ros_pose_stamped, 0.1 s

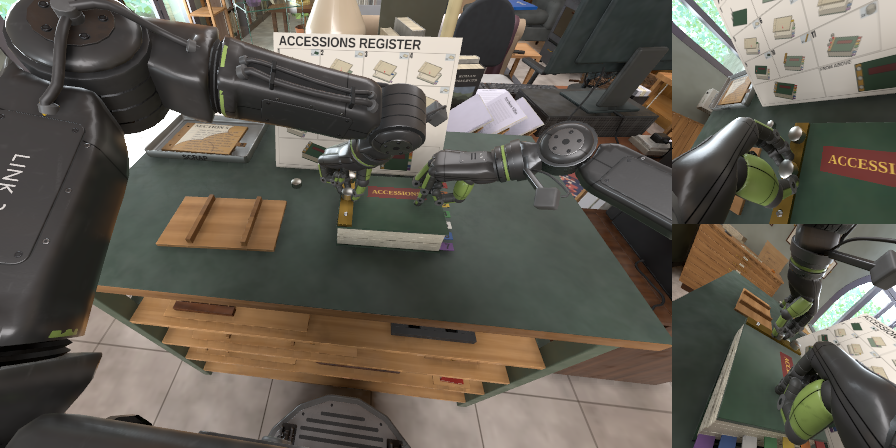R 495 -115 68, 7 35 -93, 20 91 36, 0, tips 21 44 80, 16 52 126, 6 44 75, -10 40 66, -20 34 61. L 497 30 81, 0 1 -100, -75 -66 0, 18, tips 16 -31 124, 24 -63 125, 6 -64 125, -10 -41 64, -21 -39 58. Base. Head 7 49. Camera 98 8 435, 65 8 -75, 12 -99 0
right_pose: {position: {x: 0.4955, y: -0.1154, z: 0.0681}, orientation: {x: 0.104, y: 0.978, z: 0.181, w: 0.019}}
right_gripper: {position: 0.0000}
right_thumb: {thumb_x: 0.0211, thumb_y: 0.0441, thumb_z: 0.0802}
right_index: {index_x: 0.0164, index_y: 0.0524, index_z: 0.1258}
right_middle: {middle_x: 0.0060, middle_y: 0.0436, middle_z: 0.0746}
right_ring: {ring_x: -0.0103, ring_y: 0.0399, ring_z: 0.0659}
right_little: {little_x: -0.0205, little_y: 0.0343, little_z: 0.0608}
left_pose: {position: {x: 0.4968, y: 0.0300, z: 0.0805}, orientation: {x: -0.911, y: 0.413, z: 0.002, w: 0.002}}
left_gripper: {position: 0.0177}
left_thumb: {thumb_x: 0.0163, thumb_y: -0.0306, thumb_z: 0.1241}
left_index: {index_x: 0.0238, index_y: -0.0628, index_z: 0.1249}
left_middle: {middle_x: 0.0059, middle_y: -0.0636, middle_z: 0.1253}
left_ring: {ring_x: -0.0098, ring_y: -0.0406, ring_z: 0.0644}
left_little: {little_x: -0.0209, little_y: -0.0389, little_z: 0.0579}
base: {forward: 0.0000, left: 0.0000, turn_left: 0.000}
head: {pan: 0.120, tilt: 0.852}

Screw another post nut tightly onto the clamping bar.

right_pose: {position: {x: 0.4946, y: -0.1167, z: 0.0578}, orientation: {x: 0.104, y: 0.979, z: 0.172, w: 0.016}}
right_thumb: {thumb_x: 0.0210, thumb_y: 0.0439, thumb_z: 0.0799}
right_index: {index_x: 0.0170, index_y: 0.0478, index_z: 0.1248}
right_middle: {middle_x: 0.0058, middle_y: 0.0431, middle_z: 0.0740}
right_ring: {ring_x: -0.0101, ring_y: 0.0401, ring_z: 0.0663}
right_little: {little_x: -0.0202, little_y: 0.0342, little_z: 0.0608}
left_pose: {position: {x: 0.4965, y: 0.0311, z: 0.0806}, orientation: {x: -0.785, y: 0.619, z: 0.003, w: -0.001}}
left_gripper: {position: 0.0027}
left_thumb: {thumb_x: 0.0157, thumb_y: -0.0430, thumb_z: 0.1206}
left_index: {index_x: 0.0228, index_y: -0.0574, index_z: 0.1234}
left_middle: {middle_x: 0.0055, middle_y: -0.0574, middle_z: 0.1232}
left_ring: {ring_x: -0.0098, ring_y: -0.0406, ring_z: 0.0615}
left_little: {little_x: -0.0199, little_y: -0.0390, little_z: 0.0550}
base: {forward: 0.0000, left: 0.0001, turn_left: 0.000}
